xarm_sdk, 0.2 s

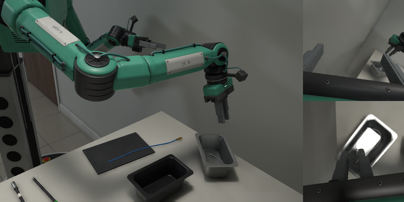R 722 -421 172, 24 -23 -94, -69 -73 0, 19. L 547 -2 268, 88 -47 -7, -43 -86 28, 110. Camera 414 -1172 659, 8 87 -49, 100 -8 3
right.set_servo_cartesian([721.6, -420.7, 172.0, 179.9, -19.7, -43.4])
right.set_gripper_position(144)
left.set_servo_cartesian([546.8, -2.3, 268.2, 104.4, -73.2, 48.3])
left.set_gripper_position(850)

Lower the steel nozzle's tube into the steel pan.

right.set_servo_cartesian([727.3, -425.8, 199.6, 179.8, -19.7, -43.5])
left.set_servo_cartesian([546.6, -2.3, 268.3, 104.2, -73.2, 48.6])
